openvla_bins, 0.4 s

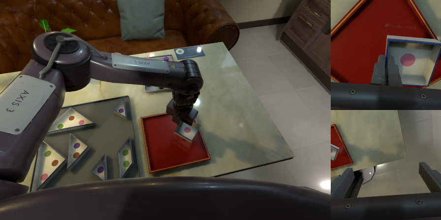R 426 -186 357, 0 51 86, 100 -2 1, 110. L 61 57 678, 0 51 86, 84 46 -27, 2. Base. Camera 695, 0 -52 -86

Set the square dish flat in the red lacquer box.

128 128 128 128 128 128 255 125 137 146 128 128 128 0 128 128 128
